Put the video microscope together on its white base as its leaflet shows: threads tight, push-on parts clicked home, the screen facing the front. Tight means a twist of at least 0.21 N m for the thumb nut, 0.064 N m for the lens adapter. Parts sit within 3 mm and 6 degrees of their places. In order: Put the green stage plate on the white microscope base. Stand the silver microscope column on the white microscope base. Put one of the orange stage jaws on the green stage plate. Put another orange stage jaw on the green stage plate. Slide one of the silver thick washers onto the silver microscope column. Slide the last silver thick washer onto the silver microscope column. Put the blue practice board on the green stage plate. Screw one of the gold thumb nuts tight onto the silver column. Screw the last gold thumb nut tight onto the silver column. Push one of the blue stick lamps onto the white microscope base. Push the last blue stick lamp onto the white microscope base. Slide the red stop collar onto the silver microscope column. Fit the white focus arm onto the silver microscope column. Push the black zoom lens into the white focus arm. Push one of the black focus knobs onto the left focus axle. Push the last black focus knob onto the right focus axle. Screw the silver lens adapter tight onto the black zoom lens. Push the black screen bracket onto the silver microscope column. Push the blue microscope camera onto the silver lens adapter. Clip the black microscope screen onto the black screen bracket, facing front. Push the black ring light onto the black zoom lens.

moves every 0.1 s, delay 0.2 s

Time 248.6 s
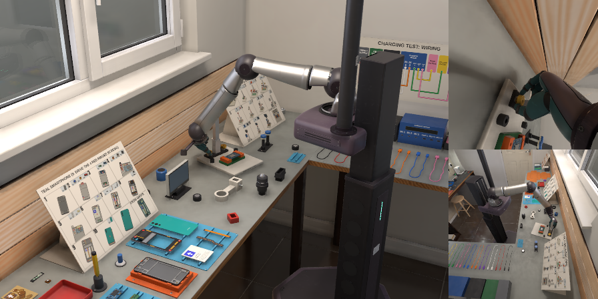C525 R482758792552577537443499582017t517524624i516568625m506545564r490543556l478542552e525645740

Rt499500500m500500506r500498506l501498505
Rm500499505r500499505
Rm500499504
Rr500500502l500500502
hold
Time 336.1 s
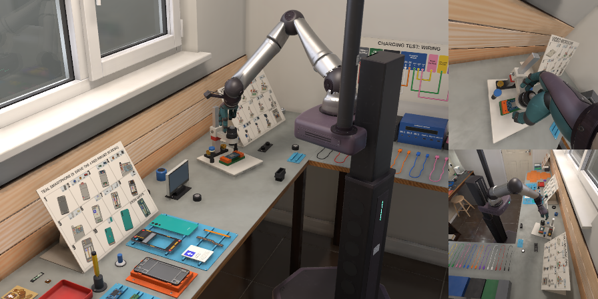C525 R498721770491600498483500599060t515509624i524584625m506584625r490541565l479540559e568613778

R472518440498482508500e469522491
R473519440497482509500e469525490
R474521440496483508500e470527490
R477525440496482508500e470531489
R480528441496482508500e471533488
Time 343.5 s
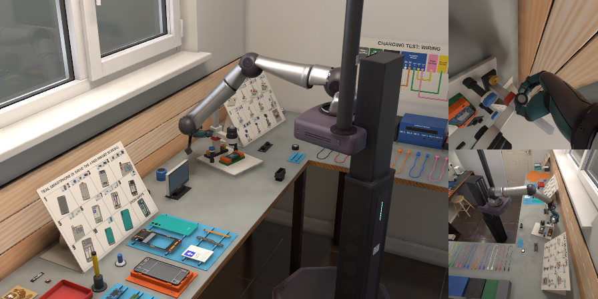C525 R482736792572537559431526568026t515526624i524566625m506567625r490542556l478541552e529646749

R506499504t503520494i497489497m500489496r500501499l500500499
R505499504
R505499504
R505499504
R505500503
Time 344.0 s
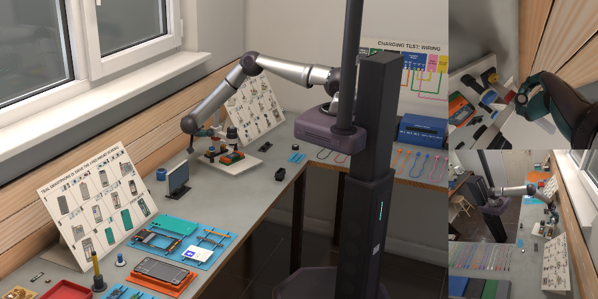C525 R484736794572536559431526568026t515526624i523566625m506567625r490543556l478541551e530645751

hold
hold
R503500501t502515496i499492498m500492497
Rt501505499i500497499m500497499
R502500500t500499500i500501500m500501500
R502500499t500497500i500503500m500503500
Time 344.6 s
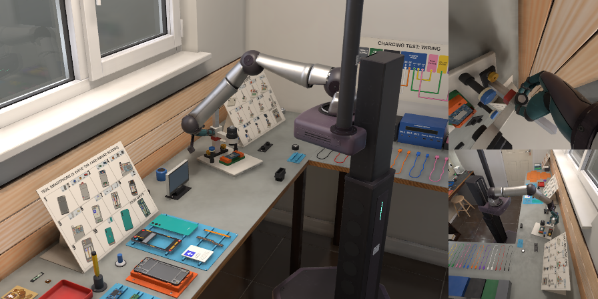C525 R485736794572537559431526568028t515525624i523567625m507568625r490543556l478541551e530644751

R501500499t500495500i500505500m500505500
R500499498t500484500i500517500m500517500r500498504l500499504
R497496496t500487500i500514500m500517500r500499504l500499503
R493490494500500501500i500509500m500509500r500498507l501498505
R490473497499502504500t500498500l501500503
R488454501498504507500r500500504l500500503
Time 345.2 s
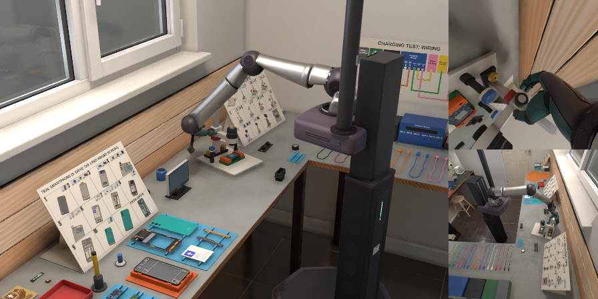C525 R484736794572537559431526568059t515511624i523583625m506585625r490541559l478540554e530644750

R488439505497505510500r500500502l500500502
R489433508496505512500r500500502
R499433513495506514500l501500501
R512438519495507515500r500500501l501500501
R533457525494507515500
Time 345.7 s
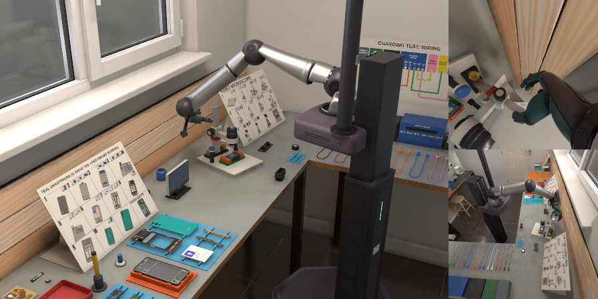C525 R478715794570547554432520570060t515509624i524584625m506585625r490540565l478540558e535628753

R549477529494506514500l500499501
R560495531494506513500e553463532
R565503531494505513500
R566507530494505513500
R566508530494505512500
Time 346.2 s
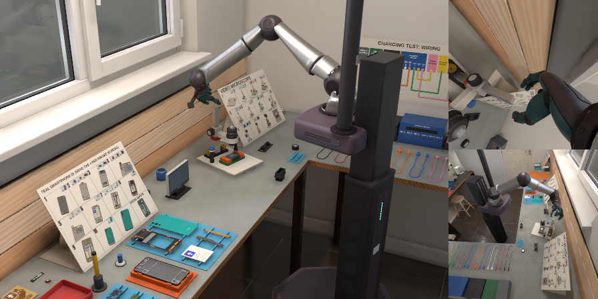C525 R494703805562565543435512575060t515509624i524584625m506585625r490540566l478539559e555609765

R566508530494505512500
R566509530495505512500
R566511528495505513500
R566514525494504513500e553487512
R565521520494504514500e552493513
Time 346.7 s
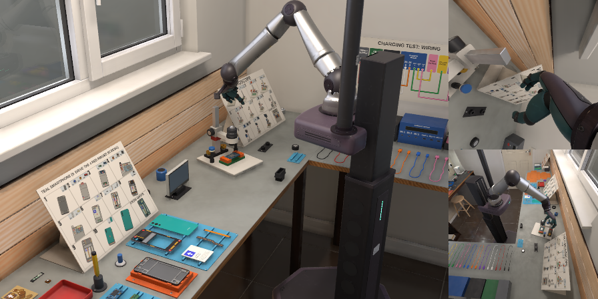C525 R521707818552579533439507579060t515509624i524584625m506585625r490540566l478539559e577599772

R564528515493504514500e550500514
R561536507492504514500e548508516
R558542500492503514500e549516520
R555546496491503514500e554524523
R554547494491503515500e562532523
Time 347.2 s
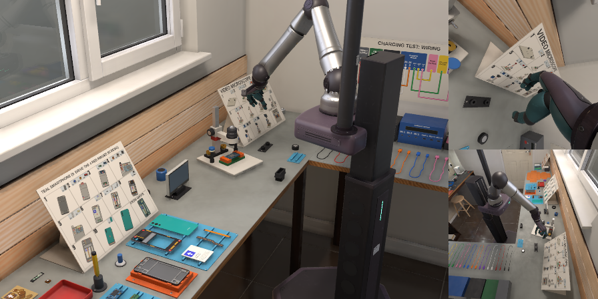C525 R547719825536591522442503582060t515509624i524584625m506585625r490540566l478539559e599599779

R553548494491503515500e570540521
R553548493492503515500e578547515
R552547493493503515500e583552507
R551546494493502514500e584556498
R547542495493502513500
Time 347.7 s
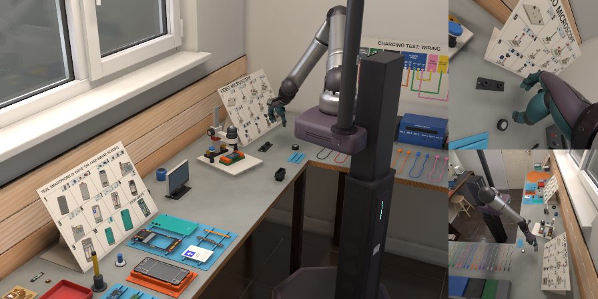C525 R569740823517598509445502584060t515509624i524584625m506585625r490540566l478539559e628616787

R539537496494502511500
R526528496
R513520497499501504500
R504512498
R501506499500500501500
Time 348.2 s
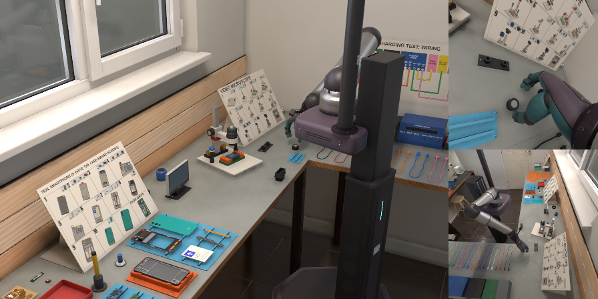C525 R585756821501600500447501585060t515509624i524584625m506585625r490540566l478539559e652634783

hold
hold
R500499499
hold
hold
hold
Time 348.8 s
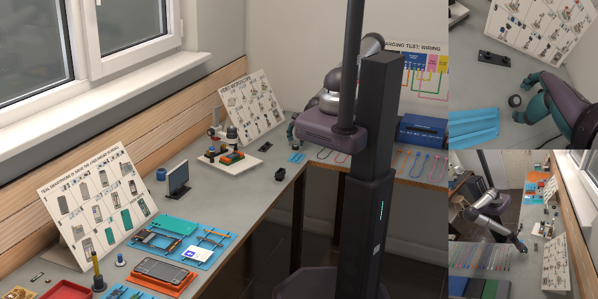C525 R586758821500600500448500585060t515509624i524584625m506585625r490540566l478539559e653636783

hold
R499499498
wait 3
R499507499t500507500i500494500m500494500
R499514499t500513500i500488500m500488500
R499519499t500512500i500488500m500488500
R500517499t500510500i500488500m500488500
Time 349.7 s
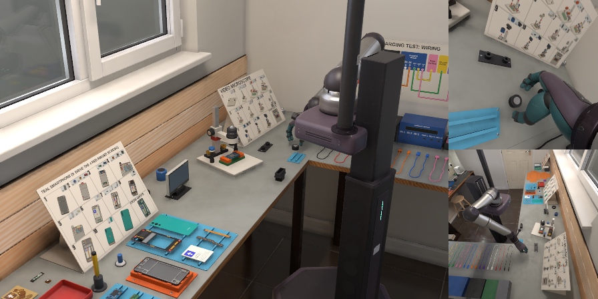C525 R585759821500600500448500585053t515513624i524580625m506581625r490540566l478539559e653638784

R500511499t500509500i500489500m500489500
Rt500509500i500495500m500496500
R500502499t500501500i500499500
Rt501510497i499496498m500496498r500500498l501501498
Rt502518494i499491497m499491496r500500497
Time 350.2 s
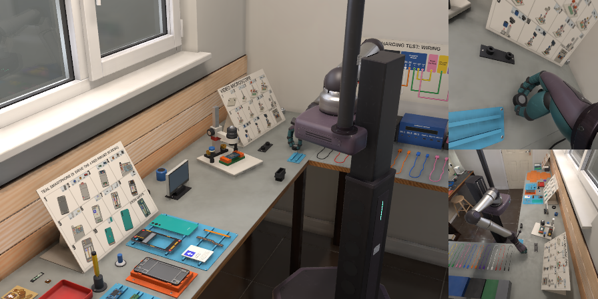C525 R585764821500600500448500585028t515524625i524567626m507568625r490540566l478539559e653642784

Rt502521494i499490497m499491497r500500497l501500497
Rt502522494i498489497m500490497r500500497l500500498
Ri498489497m500490497r500500497l500500498
Rr500500497l500501498
Rr500500497l501501498
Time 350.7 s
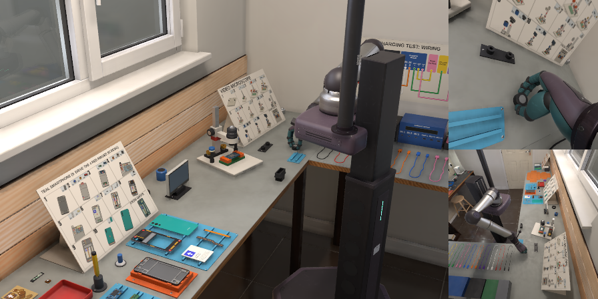C525 R585765821500600500448500585026t515525624i524566625m506567625r490540561l479539556e653642784

R500497499499500500500
R499491499498500500500r500501497l500501498
R496485498494501502500
R491482497489503504500
R487482496484505506500r500501499l500501499
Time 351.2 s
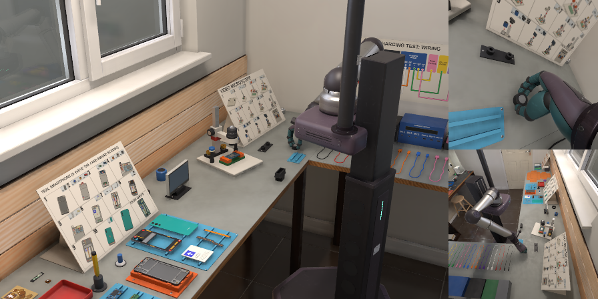C525 R585762821500600497448502585026t515526624i524566625m506567625r490541557l479541552e652639785

R485484496481506507500
R484484496479506508500
R484485496479506508500r499501499
R482484496479506509500
R479484496479506509500
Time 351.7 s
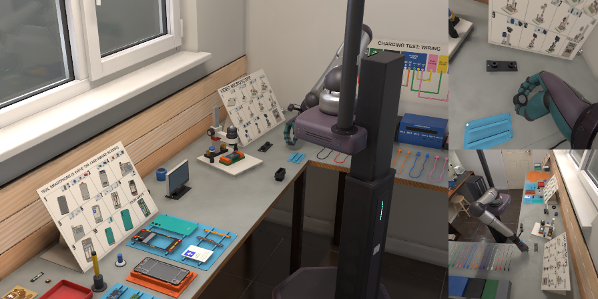C525 R578756818489595471453521586026t515526624i524566625m506567625r490542556l478542551e637625788

R474483494479506509500
R467481492479507509500e453487504
R460479491480507509500e455490503
R453477489480508509500
R448477489480508509500
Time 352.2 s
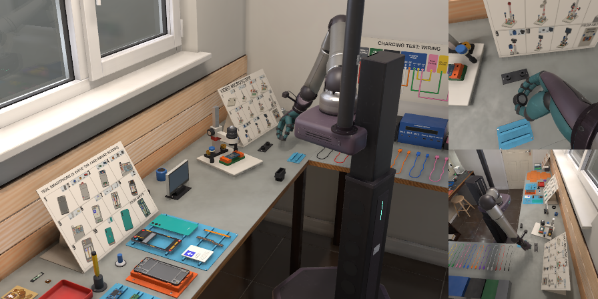C525 R566748815473579446458541581026t515526624i524566625m506567625r490542556l478542551e617618790

R445479489480508510500
R444482490480508510500
R445485491481508511500
R447489494481508511500
R449493496481508512500
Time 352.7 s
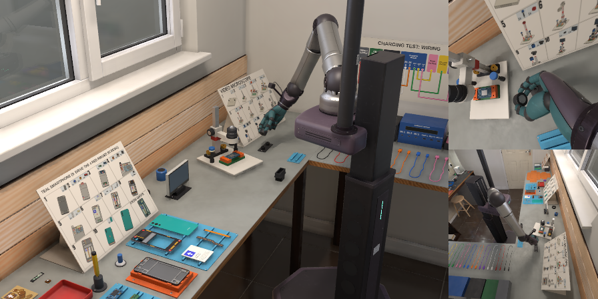C525 R542739810456556430460557571026t515526624i524566625m506567625r490542556l478542551e604619791

R450497498482508512500
R450499498482508513500
R450500499483508513500
R451500501483509514500
R456500505484509513500
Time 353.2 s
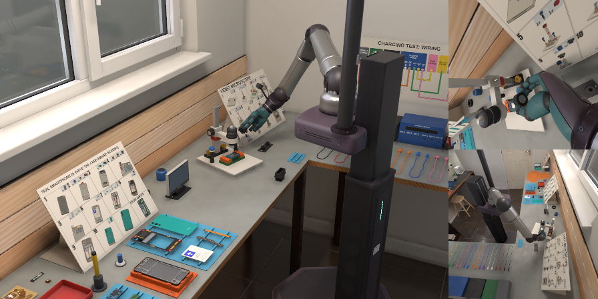C525 R519736809440527424456568559026t515526624i524566625m506567625r490542556l478542551e598632795

R462500508486508512500
R470500508489506510500
R479500506493504507500
R487499502496502504500
hold
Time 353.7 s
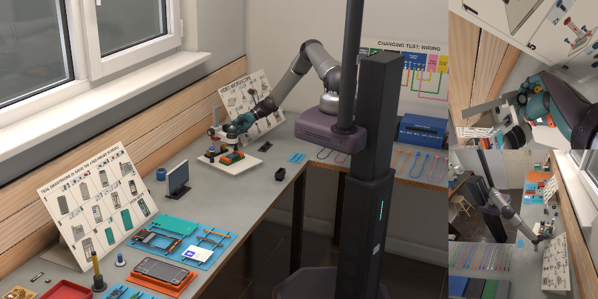C525 R503736812430502428450571550026t515526624i524566625m506567625r490542556l478542551e594647797

R498499499
R500500499500501500500
hold
hold
hold
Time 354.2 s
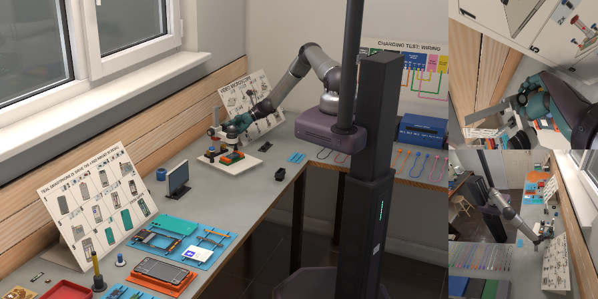C525 R502736812430500429450571549026t515526624i524566625m506567625r490542556l478542551e594648797

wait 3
R499500498
R498500497500500501500
R497500495
R497499495
R497499495
R497499495
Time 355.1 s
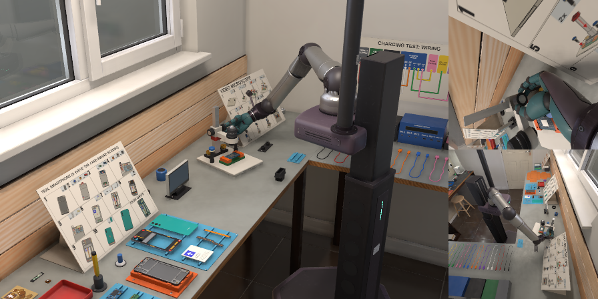C525 R501736811430499429449571549026t515526624i524566625m506567625r490542556l478542551e594649797

R496499495
R496499495
R496499496
R497499496
R497499495
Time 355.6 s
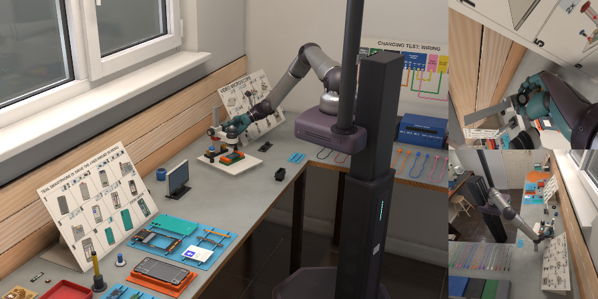C525 R499736809429499429449571550026t515526624i524566625m506567625r490542556l478542551e593649797

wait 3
R498500497t501511498i499494499m500495499
R499500497t501500500i500499500m500499500
R499500498t500498500i500502500m500502500
Rt500497500i500505500m500505500
R500499498t500491500i500512500m500511500r500499502l500499501
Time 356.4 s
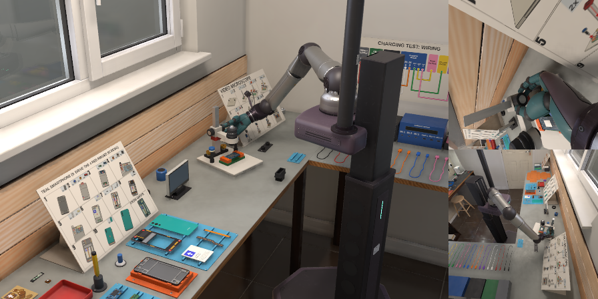C525 R499736809429499429450571550028t515523624i524566625m506567625r490542556l478542551e593649797

R502499500t500488500i500513500m500513500r501497503l501497503
R507498503501500499500t500492500m500509500r500499506l500499503
R514495505502500498500r500499504l501499505
R527487505507500494500
R537479502511500491500r500500502l501499504
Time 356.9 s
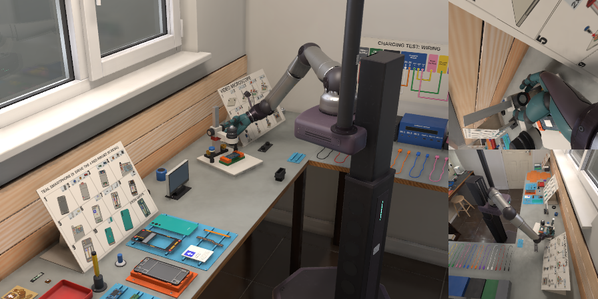C525 R500736809430500429450571550054t515512624i524581625m506581625r490540561l478540554e594648797

R539472496515498488500r500500502
R534470490517496487500r500500502
R524470486517494487500r500500502l500500501
R517471483518492488500r500500502
R513471481518491489500
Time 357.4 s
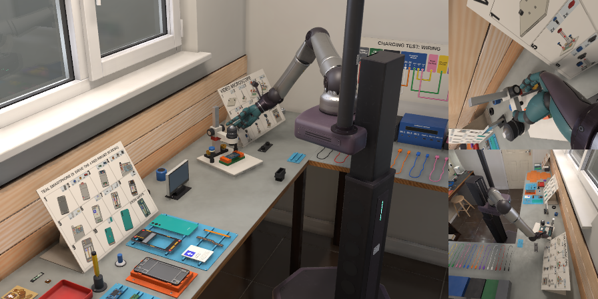C525 R514727809433523430458567562054t515512624i524581625m506581625r490540564l479539559e600624793

R511471481518491489500
R511471480518492490500
R511472480519492491500
R511472480519492491500
R510472481519491492500
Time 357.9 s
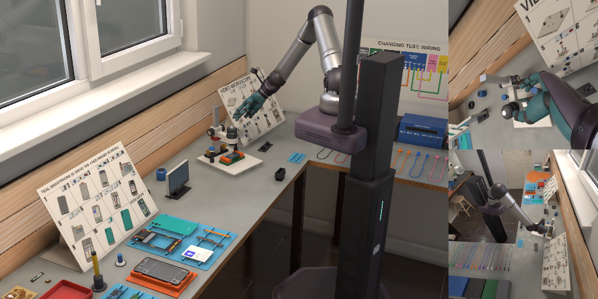C525 R519716802446551433461555573054t515512624i524581625m506581625r490540566l479539560e599602782

R509471481519491492500
R509471481520491493500
R509470482520492493500
R510470483520492494500
R509470484520492495500
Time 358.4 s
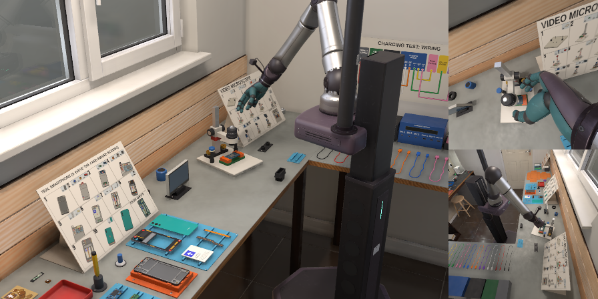C525 R524705794461574445456537582054t515512624i524581625m506581625r490540566l479539560e600586766

R509470484520492496500
R510471484520492496500
R510472484520492497500
R509475485518493497500
R508479487516494498500
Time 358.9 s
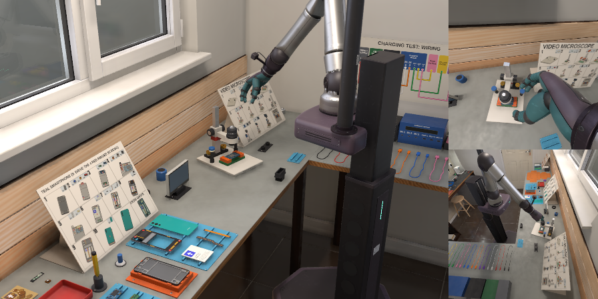C525 R528693789472590467449515584054t515512624i524581625m506581625r490540566l479539560e605574749

R506484490511496499500
R504489493508497499500
R503494497504498500500
hold
hold
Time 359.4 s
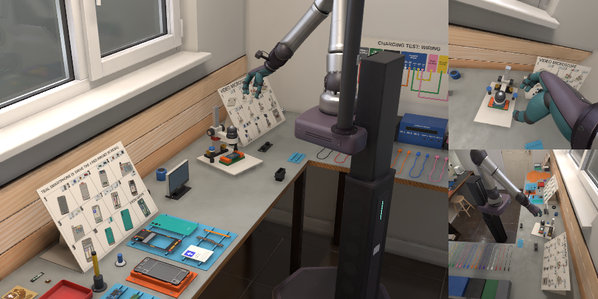C525 R531686785476596483443501582054t515512624i524581625m506581625r490540566l479539560e610571741

hold
hold
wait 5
B500500497
B500500488
B500500475
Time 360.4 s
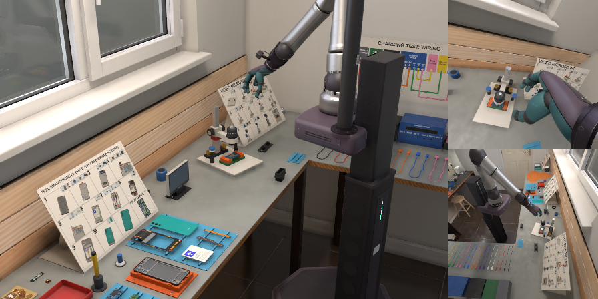C525 R531686785476596483442500582054t515512624i524581625m506581625r490540566l479539560e610571741

B500500463
B500500452
B500500442
B500500434
B500500429
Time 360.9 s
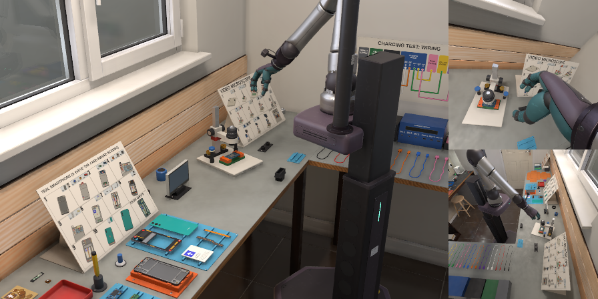C525 R543686796474596487454500589054t515512624i524581625m506581625r490540566l479539560e617571742

B500500426
B500500425
B500500427
B500500431
B500500437
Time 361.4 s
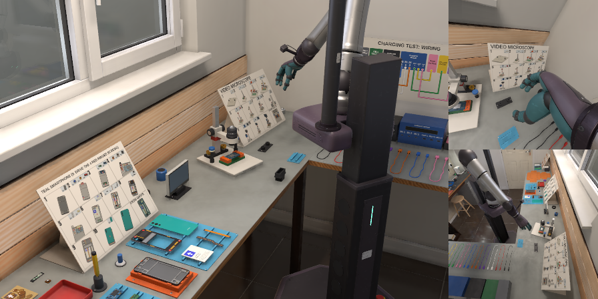C525 R572686813471596494480500598054t515512624i524581625m506581625r490540566l479539560e628571741

B500500446
B500500456
B500500468
B500500480
B501499492
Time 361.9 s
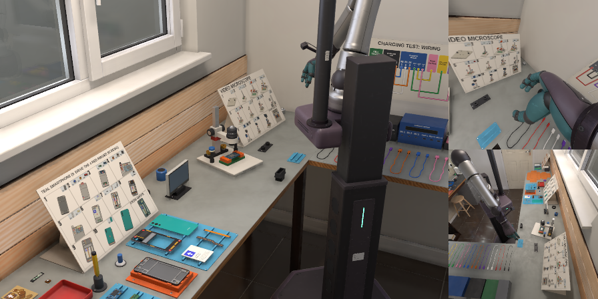C525 R597686820471596500501500600054t515512624i524581625m506581625r490540566l479539560e636571738

B506494499
R501500499 B515484501
B525473501
B533465500
B538460500
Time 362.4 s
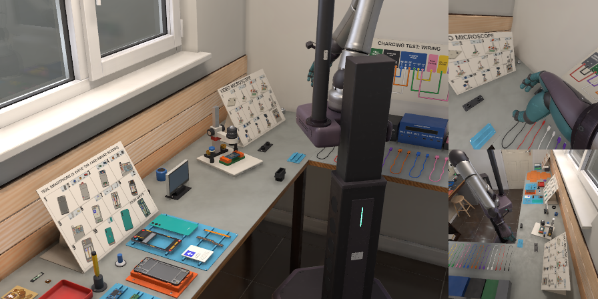C525 R602686824471596501503499600054t515512624i524581625m506581625r490540566l479539560e642571745

B540458500
B539459500
B536462500
B530468500
B522477500
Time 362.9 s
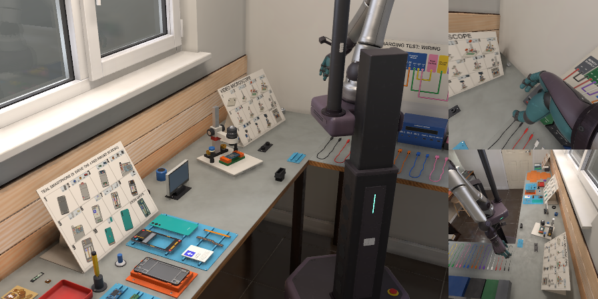C525 R622686850471596501503500600054t515512624i524581625m506581625r490540566l479539560e660571769

B512488500
hold
hold
hold
hold
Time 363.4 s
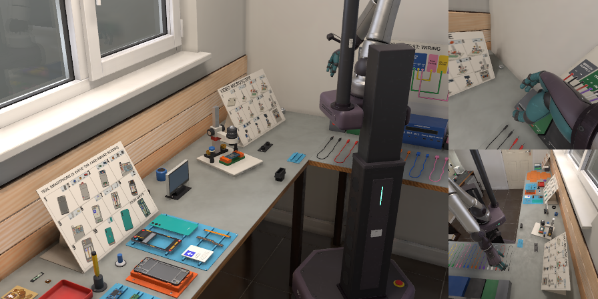C525 R628686859471596501503500600054t515512624i524581625m506581625r490540566l479539560e665571776

R501500501
hold
hold
hold
hold
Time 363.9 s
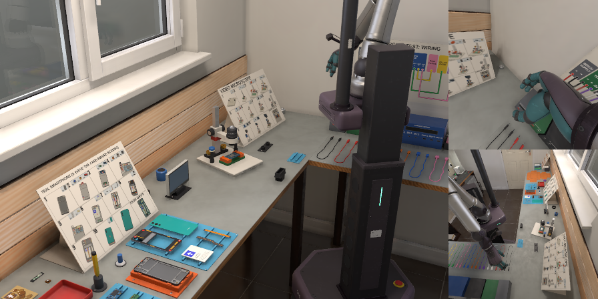C525 R628686859471596501503500600054t515512624i524581625m506581625r490540566l479539560e665571777

R500503499e500503500
R500509499e500509500
R500517499e500517500
R501524499e503524502
R501531499e508529506
R501530499e507529505
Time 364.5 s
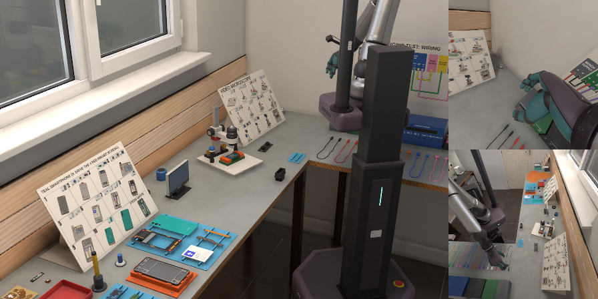C525 R628690859471596501503500600054t515512624i524581625m506581625r490540566l479539560e666576777

R501528499e504528503
R500526499e501526500
R500525499e499526499
R500525499e498526499
R500525499e499526499
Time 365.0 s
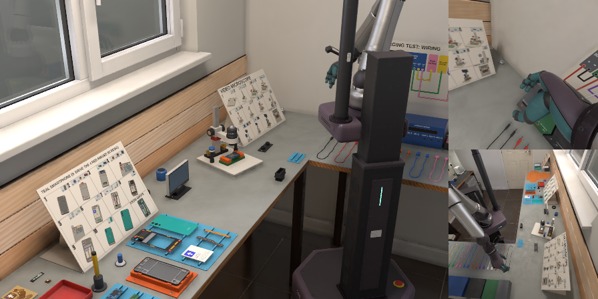C525 R628702859471596501503500600054t515512624i524581625m506581625r490540566l479539560e668588778

R500526499e500527500
R500526499e500527500
R501526499e500527500
R501523499e497525497
R501518499e491521493
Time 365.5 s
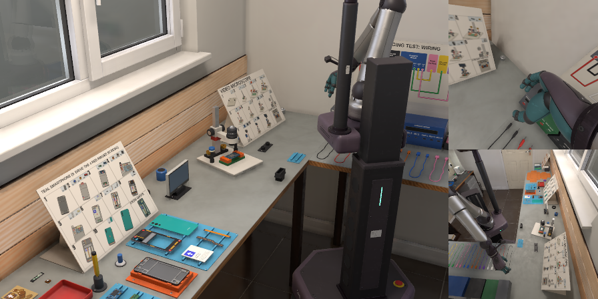C525 R628714859471596501503500600054t515512624i524581625m506581625r490540566l479539560e668599778

R500511499e492514494
hold
hold
hold
R501493500t500497500i500504500m500504500
